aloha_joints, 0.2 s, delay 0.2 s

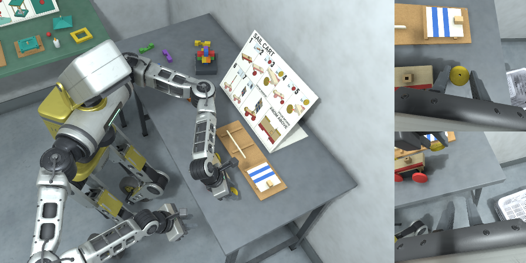R joints 83 68 -99 124 -115 36 20, 444 -160 56, 48 50 -72, 72 -69 0, 25. L joints 87 2 -94 76 -124 93 107, 543 -10 72, 48 25 -84, 51 -86 4, 41. Torso joints 335. Base. Camera 614 -569 1186, -20 55 -81, 94 35 0
[1.515, 0.030, -1.635, 1.333, -2.170, 1.617, 1.866, 0.37, 1.443, 1.190, -1.732, 2.172, -2.009, 0.629, 0.341, 0.23, 0.335, 0.000, 0.000, 0.000]

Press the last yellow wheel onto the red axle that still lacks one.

[1.495, 0.104, -1.484, 1.215, -1.957, 1.592, 1.709, 0.28, 1.356, 0.897, -1.668, 2.216, -2.328, 0.834, 0.755, 0.00, 0.335, 0.000, 0.000, 0.000]
